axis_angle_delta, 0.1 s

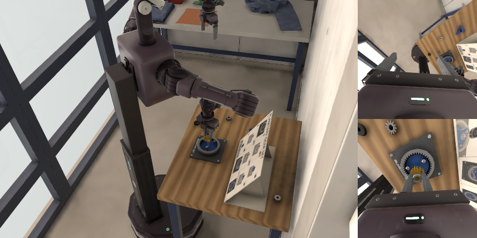R 238 -197 121, 0 -1 -100, 40 -92 0, 23. L 485 162 480, 0 0 -100, 0 -100 0, 110. Base. Camera -434 -1274 1428, 31 66 -68, 87 -49 -7

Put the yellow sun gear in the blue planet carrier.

right position: 0.0 0.0 -1.0; gripper: 1.3
left position: 0.0 0.0 0.0
base: 0.0 0.0 0.0
